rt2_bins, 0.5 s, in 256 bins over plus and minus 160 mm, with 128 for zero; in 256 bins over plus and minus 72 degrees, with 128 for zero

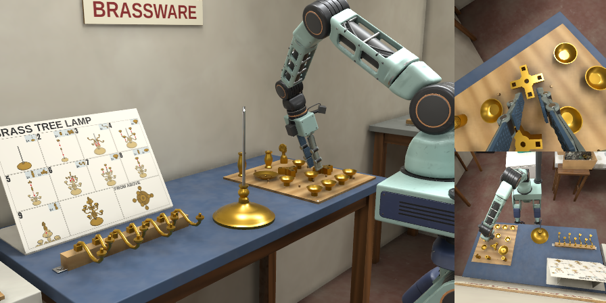R 504 -310 40, -15 -34 -93, -91 42 -1, 30. Base. Camera -272 1116 460, 61 -76 -23, -78 -63 -1

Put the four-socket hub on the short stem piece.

0 127 125 120 128 128 128 199 128 128 128
